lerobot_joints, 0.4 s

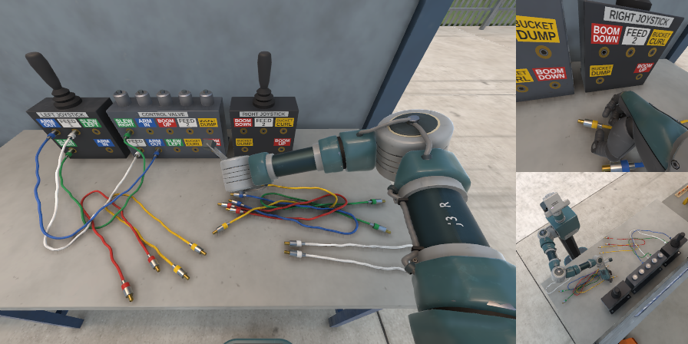R joints 92 18 -111 103 -139 74 -35, 578 72 22, 24 39 -89, 83 -56 -2, 14, tips 17 27 106, 17 67 108, 6 44 74, -10 40 66, -21 39 60. Torso joints 661. Base. Head 0 47. Camera 133 -2 522, 68 0 -73, 0 -100 0
{"j1.pos": 91.9, "j2.pos": 17.9, "j3.pos": -111.4, "j4.pos": 103.1, "j5.pos": -139.5, "j6.pos": 73.5, "j7.pos": -35.2, "grip.pos": 15, "thumb_x.pos": 17.3, "thumb_y.pos": 26.7, "thumb_z.pos": 106.3, "index_x.pos": 17.4, "index_y.pos": 67.4, "index_z.pos": 107.9, "middle_x.pos": 5.9, "middle_y.pos": 44.0, "middle_z.pos": 74.3, "ring_x.pos": -9.9, "ring_y.pos": 40.5, "ring_z.pos": 65.5, "little_x.pos": -21.4, "little_y.pos": 39.0, "little_z.pos": 59.7, "t1.pos": 660.9, "forward.pos": 0.0, "left.pos": 0.0, "turn_left.pos": 0.0, "pan.pos": 0.0, "tilt.pos": 47.0}

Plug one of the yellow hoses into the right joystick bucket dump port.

{"j1.pos": 90.1, "j2.pos": 17.3, "j3.pos": -112.7, "j4.pos": 99.0, "j5.pos": -141.7, "j6.pos": 65.5, "j7.pos": -40.6, "grip.pos": 15, "thumb_x.pos": 17.2, "thumb_y.pos": 26.8, "thumb_z.pos": 106.3, "index_x.pos": 17.0, "index_y.pos": 67.2, "index_z.pos": 107.9, "middle_x.pos": 5.8, "middle_y.pos": 44.1, "middle_z.pos": 74.3, "ring_x.pos": -9.9, "ring_y.pos": 40.5, "ring_z.pos": 65.7, "little_x.pos": -20.9, "little_y.pos": 39.1, "little_z.pos": 59.0, "t1.pos": 660.9, "forward.pos": -0.1, "left.pos": 0.0, "turn_left.pos": 0.0, "pan.pos": 0.0, "tilt.pos": 47.0}
